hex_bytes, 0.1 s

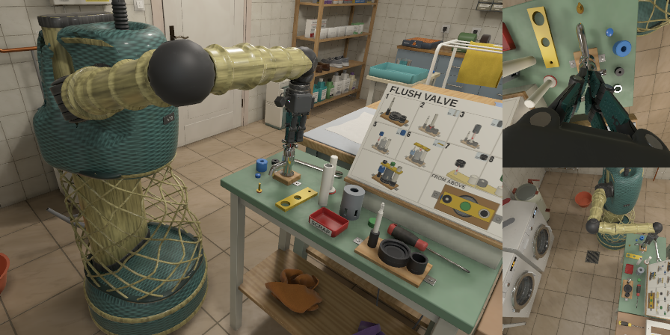R 152 428 992, 0 100 0, -30 0 95, 8. Camera 587, 2 48 88, 100 -3 0

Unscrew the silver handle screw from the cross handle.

7FB8187FF8018015D4F2F
